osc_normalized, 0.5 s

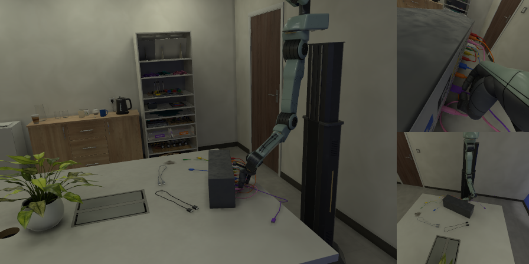R 446 37 782, 29 -8 -95, -37 -93 -3, 0, tips 21 45 129, 24 68 131, 8 53 90, -13 48 80. Base. Camera 1032 1589 1574, -21 -94 -26, -97 24 -5

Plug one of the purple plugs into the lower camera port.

[0.041, -0.013, 0.004, 0.014, -0.004, -0.053, 1.00, 0.000, 0.000, 0.000, 0.000, 0.000, 0.000, 0.000, 0.000, 0.000, 0.000, 0.000, 0.000, 0.000, 0.000, 0.000]
